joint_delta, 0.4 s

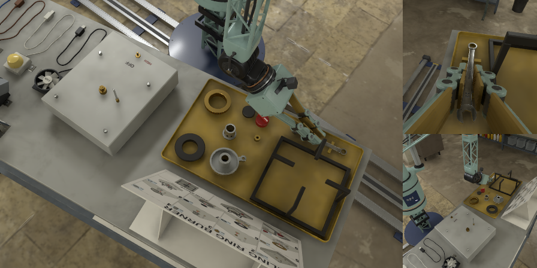R joints -42 58 124 -58 -56 -2, 427 669 813, -15 80 -58, 98 18 -1, 13. Torso joints 149. Camera 1026 701 1833, -34 -26 -90, -64 77 2

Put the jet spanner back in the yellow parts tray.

R499501501503499497512
